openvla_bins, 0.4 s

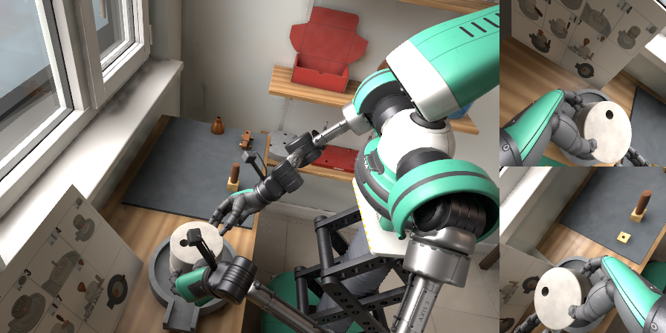R -79 153 883, -62 76 -16, -36 -9 93, 65, tips 15 6 125, 24 87 125, 7 87 125, -10 40 66, -21 39 59. L -125 224 789, -6 -11 99, 80 -60 -2, 65, tips 15 -6 124, 24 -86 125, 6 -87 125, -10 -40 66, -21 -39 59. Base. Camera 849, 14 -75 -64

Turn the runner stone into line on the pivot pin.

125 133 115 129 122 122 146 128 128 128 128 128 128 128 128 128 128 128 128 128 128 128 136 119 140 129 122 122 144 128 128 128 128 128 128 128 128 128 128 128 128 128 128 128 128 128 128
